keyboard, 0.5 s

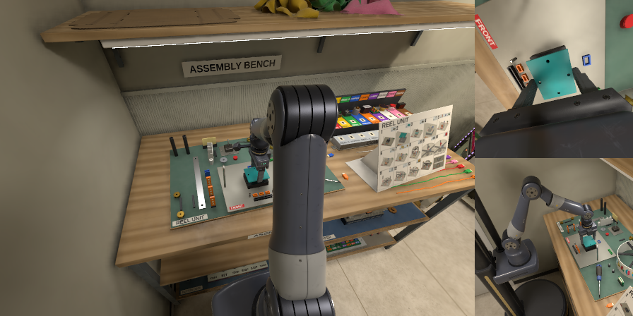R 81 608 541, -1 100 0, -25 0 97, 73. Base. Camera 688, 0 70 72, 100 0 0

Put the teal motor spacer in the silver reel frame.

> a1 f9 x10
